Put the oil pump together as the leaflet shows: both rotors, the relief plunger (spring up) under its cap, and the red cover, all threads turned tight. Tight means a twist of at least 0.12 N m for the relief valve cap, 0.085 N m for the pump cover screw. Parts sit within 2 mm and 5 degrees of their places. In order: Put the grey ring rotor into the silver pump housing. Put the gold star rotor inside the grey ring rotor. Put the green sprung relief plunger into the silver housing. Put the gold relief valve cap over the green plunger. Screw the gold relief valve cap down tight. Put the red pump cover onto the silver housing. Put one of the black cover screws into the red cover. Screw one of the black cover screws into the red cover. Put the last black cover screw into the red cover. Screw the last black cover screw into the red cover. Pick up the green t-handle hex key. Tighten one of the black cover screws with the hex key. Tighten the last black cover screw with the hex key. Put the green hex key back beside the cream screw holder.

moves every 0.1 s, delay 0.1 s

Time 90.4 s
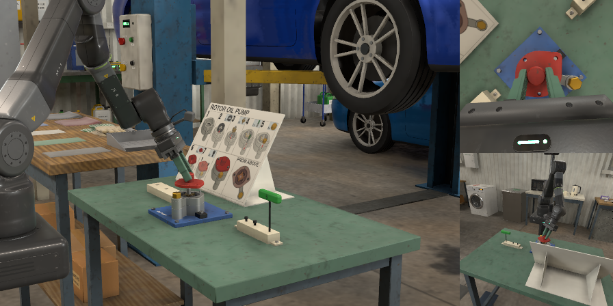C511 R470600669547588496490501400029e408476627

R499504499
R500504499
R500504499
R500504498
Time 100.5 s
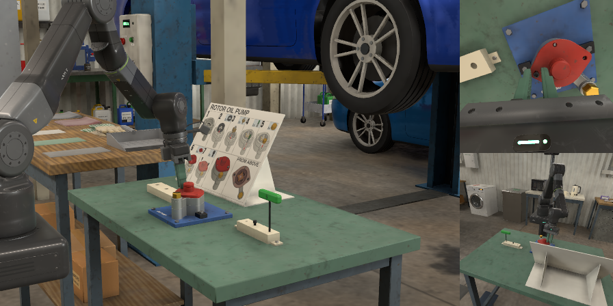C511 R464607677506600502533500406016e415482630

hold
hold
hold
R500499499500500500484
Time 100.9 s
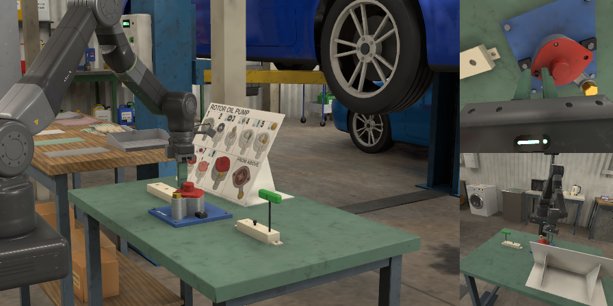C511 R464607677500600500533500406016e417483630

hold
hold
hold
hold
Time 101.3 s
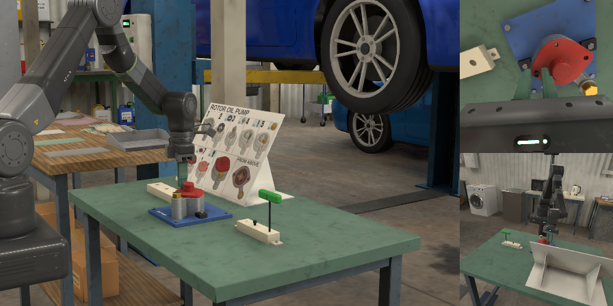C511 R464607677500600500533500406009e417483631

hold
R500499499500512500500
R500499499500534500500
R499499499500550500500
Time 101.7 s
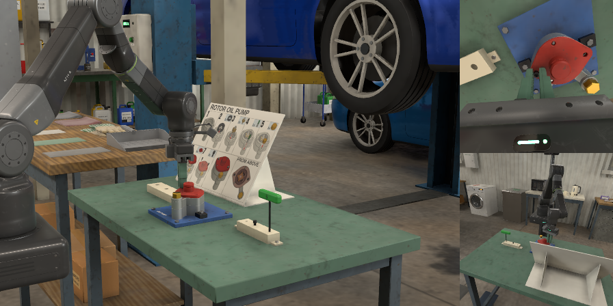C511 R464607677500600500511500401009e417483631

R499499499500554500500
R500500499500554500500
R500500499500555500500
R500499499500555499500
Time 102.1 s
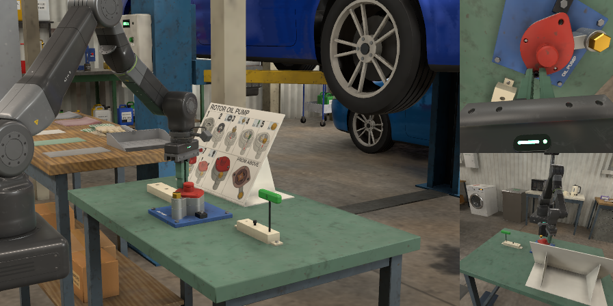C511 R464607677500600500435500424009e417483631

R499499499500555499500
R499499499500555500500
R499499499501555500500
R499499499501555500500
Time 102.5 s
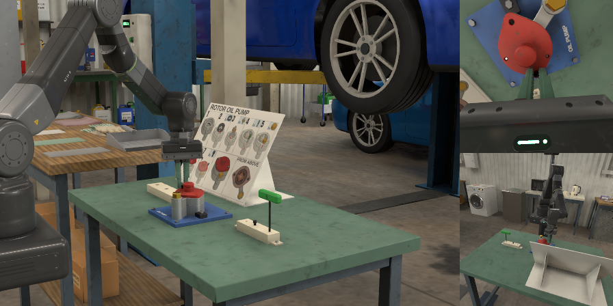C511 R464607677500600500400500497009e417483631

R499499499500554500500
R499499499500554501500
R499499499500555500500
R499499499500555500500
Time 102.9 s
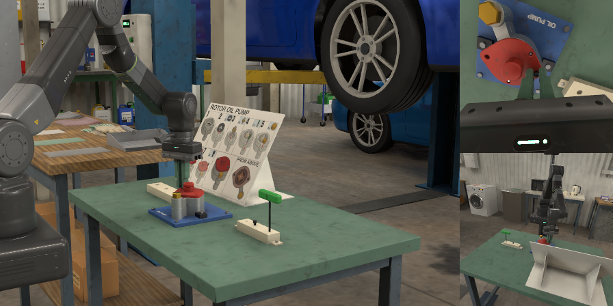C511 R464607677500600499429501571009e417483631

R499499499500555500500
R499499499501555500500
R499500499501555500500
R499500499500555500500
